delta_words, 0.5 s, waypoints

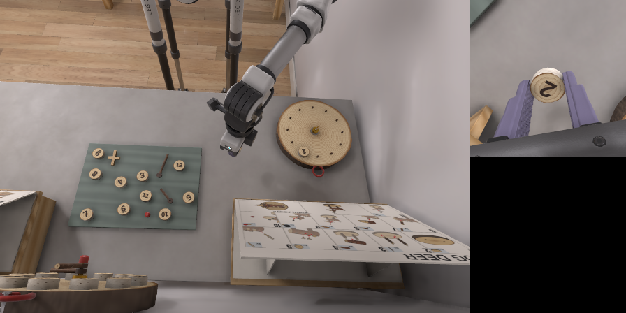R 38 670 308, -1 100 1, 45 0 89, 33. Base. Camera 1558, 5 92 38, 100 -5 0

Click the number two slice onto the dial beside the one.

R right 187 down 6 away 55 cw 22 close 11 B500500500
